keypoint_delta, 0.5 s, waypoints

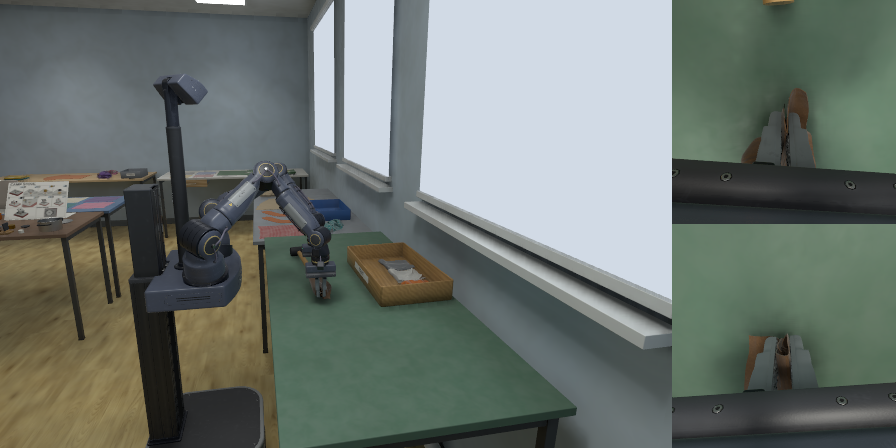R -57 643 1436, 1 100 0, -99 1 -14, 11. L -91 643 1675, 0 100 0, 99 0 15, 4. Base. Camera 688, 0 25 97, 100 0 0

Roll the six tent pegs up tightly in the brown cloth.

R502497498465501497477495499 L500496500470500495479496496 B500500500
